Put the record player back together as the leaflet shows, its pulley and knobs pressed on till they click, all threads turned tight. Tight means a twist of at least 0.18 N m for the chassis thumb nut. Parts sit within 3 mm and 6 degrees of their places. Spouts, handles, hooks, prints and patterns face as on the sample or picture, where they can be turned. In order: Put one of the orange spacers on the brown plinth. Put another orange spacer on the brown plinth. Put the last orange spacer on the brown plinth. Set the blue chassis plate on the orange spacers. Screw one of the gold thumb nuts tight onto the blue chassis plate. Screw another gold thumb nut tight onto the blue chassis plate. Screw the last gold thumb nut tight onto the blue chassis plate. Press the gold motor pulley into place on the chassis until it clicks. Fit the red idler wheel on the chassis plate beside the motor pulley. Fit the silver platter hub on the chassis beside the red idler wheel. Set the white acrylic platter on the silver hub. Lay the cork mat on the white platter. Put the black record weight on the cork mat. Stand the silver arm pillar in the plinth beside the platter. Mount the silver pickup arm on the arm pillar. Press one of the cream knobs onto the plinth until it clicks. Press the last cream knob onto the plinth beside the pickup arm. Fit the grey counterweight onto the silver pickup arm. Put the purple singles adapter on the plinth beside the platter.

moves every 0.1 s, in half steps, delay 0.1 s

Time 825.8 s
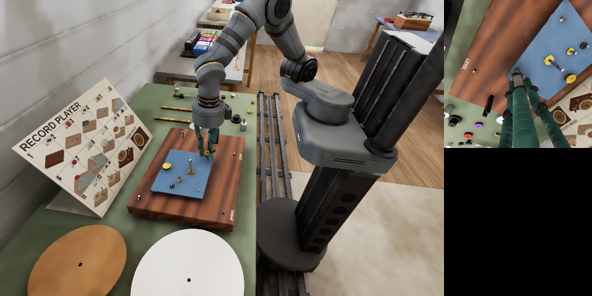C541 R495638399499600499464499407025e534527424

R502514499
R502514499
R500514500
Re498512501
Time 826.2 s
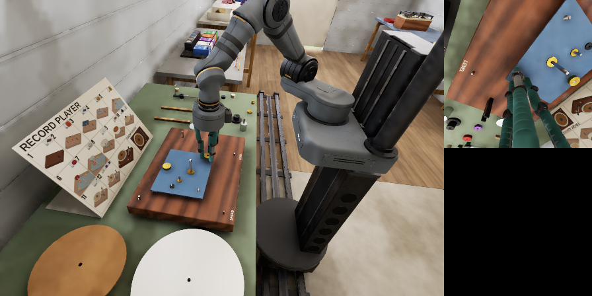C541 R495641399499600499464499407025e533528424

hold
hold
R500504500500544500500
R500504500500586500500
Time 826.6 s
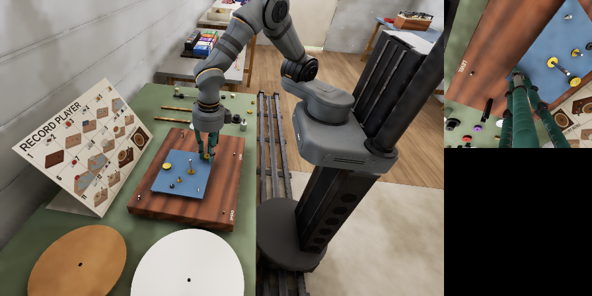C541 R495641399499600500453499412025e534529424

R500504500499604498500e501508504
R499504498499608498500
R501504497500608500500
R501504497500606500500
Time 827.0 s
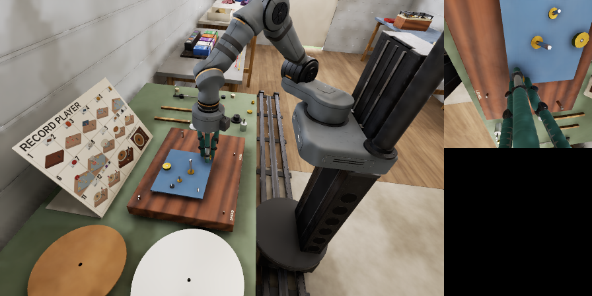C541 R495641399500600500405499470025e534530424

R501504497500606500500
R501504497500608500500
R499504498500608500500
R499504498500608500500
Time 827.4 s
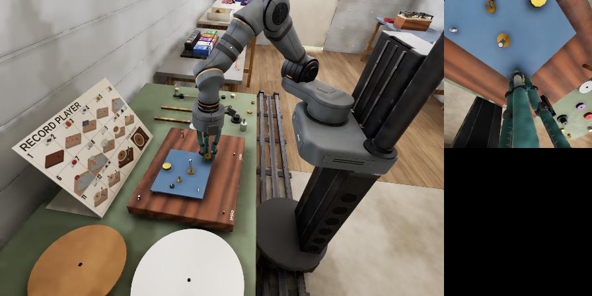C541 R495641399500600500407500537025e534530424

R499504498498608501500
R499504498498608501500
R499504496500606500500
R499504496500608500500
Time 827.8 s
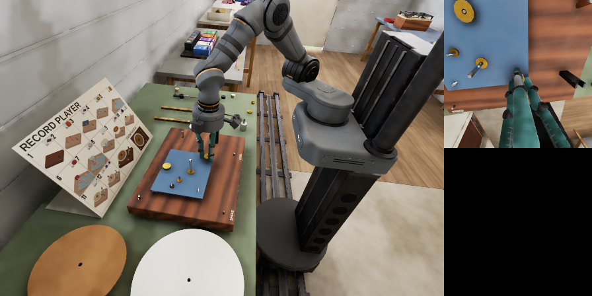C541 R496641399500600500471500596025e534530424

R499504496500606500500
R499504496500606500500
R499504498500608500500
R499504498500608500500
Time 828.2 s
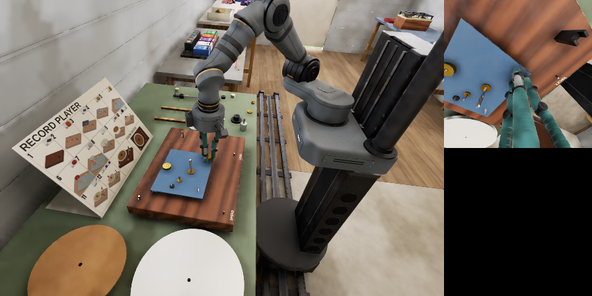C541 R496641399500600500538500592025e535531425

R497504499500606500500e518528508
R497504499500608500500
R497504499499608503500
R497504499501606502500
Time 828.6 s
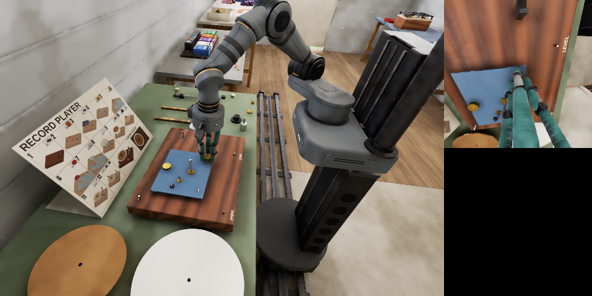C541 R496641399500600500596500528025e537535426

R497504499501606502500
R497504499501608502500
R497504499500608500500
R497504499500600500511e508512504
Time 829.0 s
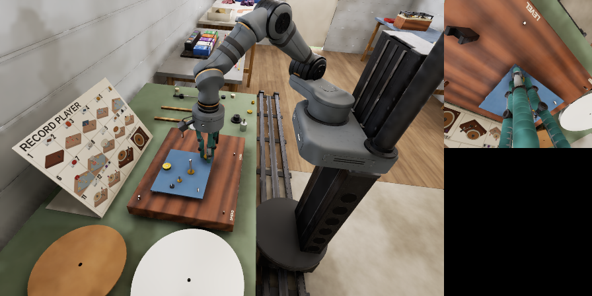C541 R496641399500600499587499451025e538536426

R499504498501566502500
R498502501501530502500
hold
R500500500
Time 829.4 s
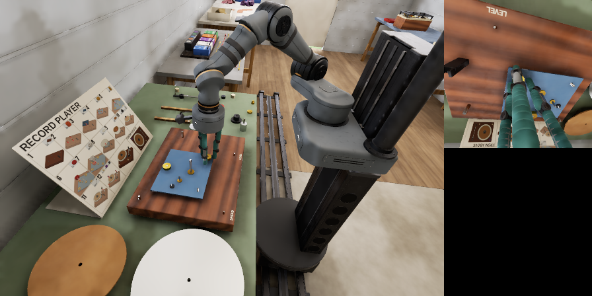C541 R495641399500600500568500427036e539537426

hold
hold
R500500500500454500500
R500500500500408500500
R500500500500390500500
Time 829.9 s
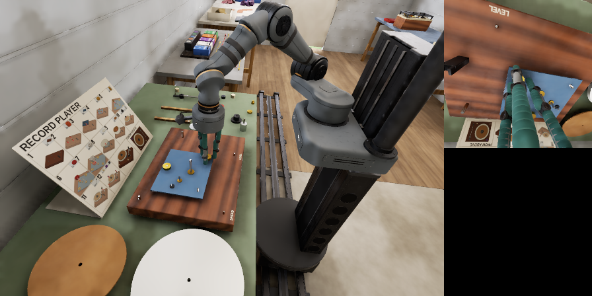C541 R496641399500600500583500444036e538536426

R500498500500388500500
R500500500500388500500
R500500500500390500500
R500500500500390500500e497498499
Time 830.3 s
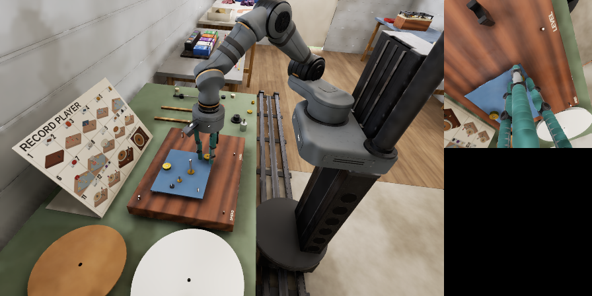C541 R496641399500600499597501524036e537534426

R500500500500390500500
R500500500500388500500
R500500500500388500500
R500500500502388499500
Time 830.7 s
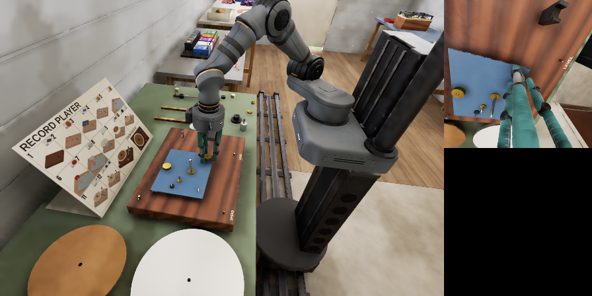C541 R495641399500600499548501588036e536533425

R500500500500390500500
R500500500500390500500e500498500
R499500503500388500500
R501500502500388500500
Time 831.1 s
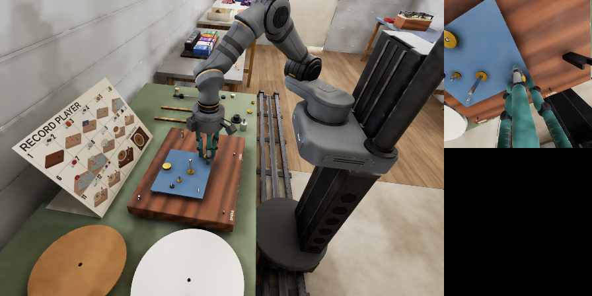C541 R495641399500600499469500595036e535532425

R500500500500388500500
R499500498500388500500
R500500500500390500500
R500500500500390500500
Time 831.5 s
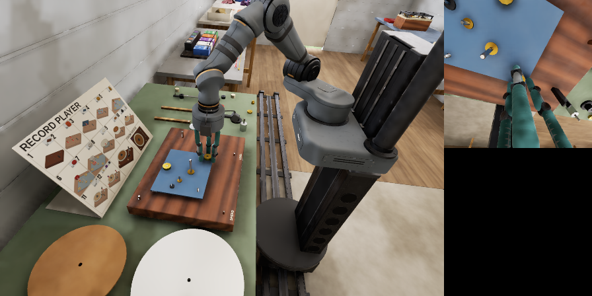C541 R495641399500600499409500541036e534530424

R500500500500388500500e497498499
R500500500500388500500
R500500500501390502500
R500500500501390502500
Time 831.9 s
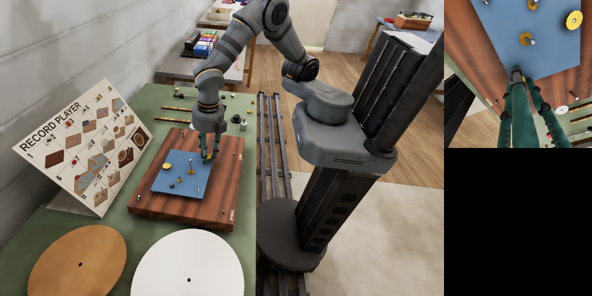C541 R495641399500600499408499460036e534529424

R500500500502388499500
R500500500502388499500e497502497
R500502500500396500481
R500500500500432500500
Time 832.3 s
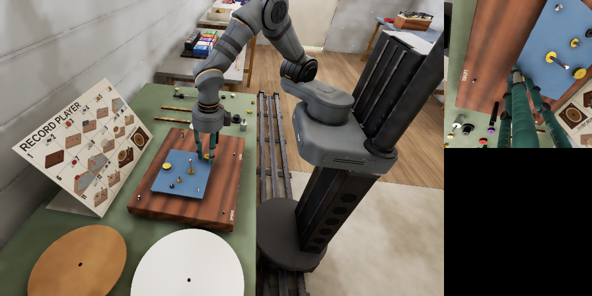C541 R495641399500600500467500406036e533529424

R500498500500472500500
R500500500500492500500
hold
hold
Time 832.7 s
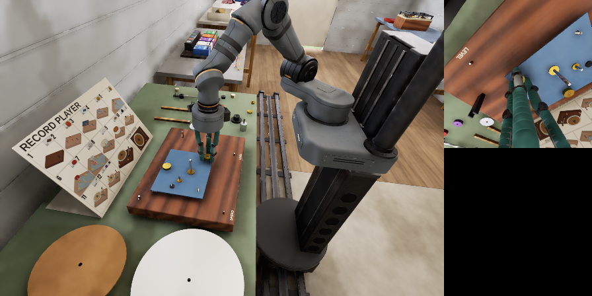C541 R495641399500600500488500401026e533529424

hold
hold
R499500498500546500500
R499500498500592500500
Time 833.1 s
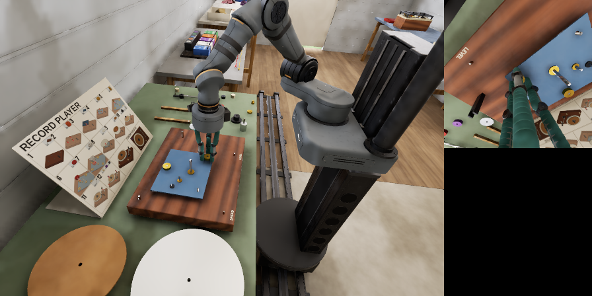C541 R495641399500600500488500401025e533529424

R499500498500610500500
R499500498500612500500
R499500498500612500500
R499500498500614500500
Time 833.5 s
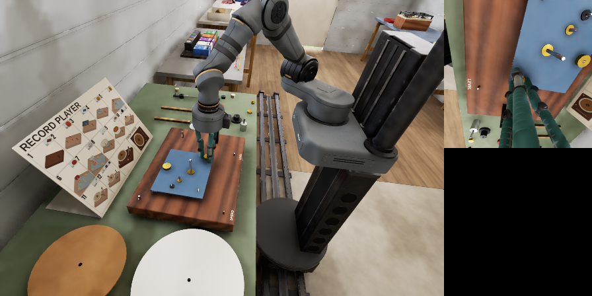C541 R495641399500600500418500443025e533529424

R499500498500612500500
R499500498500612500500
R499500498500612500500
R499500498500612500500
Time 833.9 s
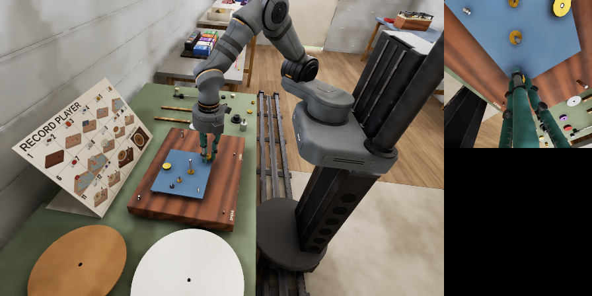C541 R496641399500600500402500522025e533529424

R499500498500612500500
R499500498500612500500
R499500498500612500500
R499500498500612500500
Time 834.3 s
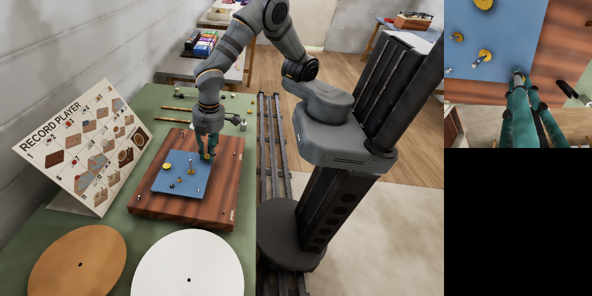C541 R496642399500600500451500587025e534530424

R497500499500612500500
R497500499500612500500
R497500499500610500500
R499500498500610500500
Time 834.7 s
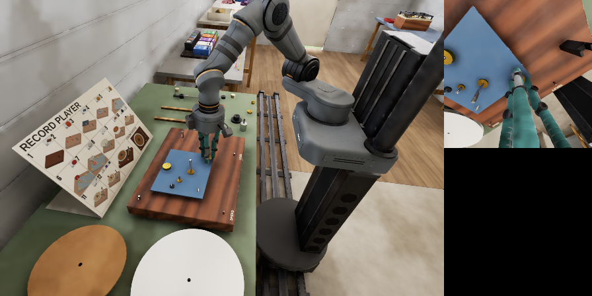C541 R496642399500600500531500595025e534530424

R499500498500612500500
R499500498500612500500
R499500498500612500500
R500500500500612500500e526540512
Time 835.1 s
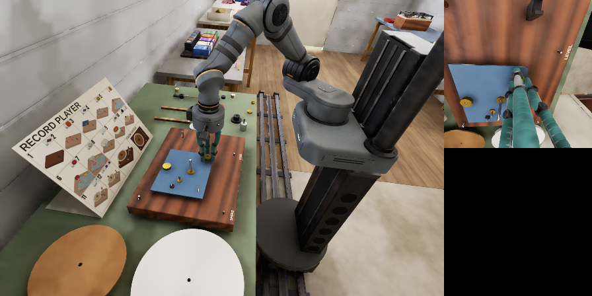C541 R495642399500600500591500542025e534531424

R500500500500612500500
R500500500499612503500
R499500498498612501500
R499500498500604500511
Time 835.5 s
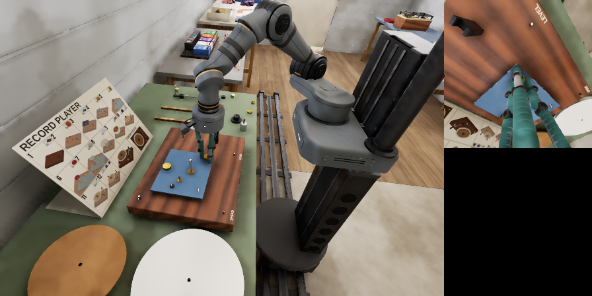C541 R495642399500600500592500461025e538536426

R499500498500568500500
R500500500500530500500
hold
hold
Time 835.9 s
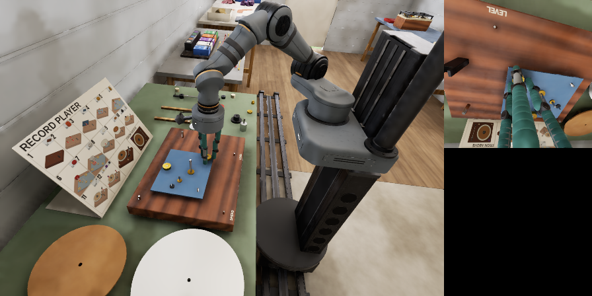C541 R495642399500600500568500426036e538537426

R500500500
hold
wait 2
R500500500500454500500
R500500500500408500500
